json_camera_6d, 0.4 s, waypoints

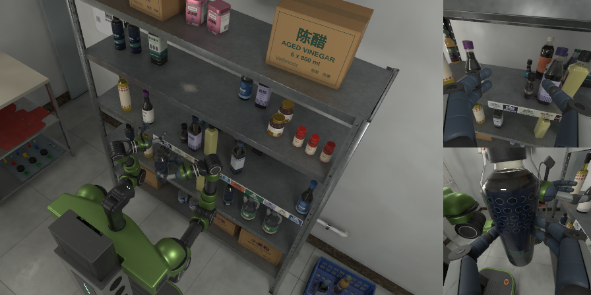R -268 91 1604, -91 -14 38, 37 -67 65, 53, tips 0 -35 145, 12 34 146, -12 34 146. L -337 -89 1770, 42 -58 70, 90 37 -23, 84, tips 0 51 146, 12 -50 146, -12 -50 147. Base. Camera 2442, 8 -67 -74
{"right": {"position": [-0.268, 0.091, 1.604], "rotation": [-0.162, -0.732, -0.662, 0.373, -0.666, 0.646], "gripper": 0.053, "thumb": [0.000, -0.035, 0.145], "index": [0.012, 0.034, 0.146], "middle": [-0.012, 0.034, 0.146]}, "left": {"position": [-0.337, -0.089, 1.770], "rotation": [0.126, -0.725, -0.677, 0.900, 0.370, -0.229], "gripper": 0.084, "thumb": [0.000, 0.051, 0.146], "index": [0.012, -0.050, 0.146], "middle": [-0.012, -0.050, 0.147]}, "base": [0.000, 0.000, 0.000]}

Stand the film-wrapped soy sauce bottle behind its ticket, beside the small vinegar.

{"right": {"position": [-0.268, 0.091, 1.603], "rotation": [-0.165, -0.727, -0.667, 0.374, -0.672, 0.640], "gripper": 0.038, "thumb": [0.000, -0.008, 0.139], "index": [0.012, 0.010, 0.139], "middle": [-0.012, 0.011, 0.140]}, "left": {"position": [-0.354, -0.024, 1.710], "rotation": [0.207, -0.720, -0.663, 0.583, 0.635, -0.507], "gripper": 0.084, "thumb": [0.000, 0.052, 0.146], "index": [0.012, -0.049, 0.146], "middle": [-0.012, -0.050, 0.147]}, "base": [0.000, 0.000, 0.000]}
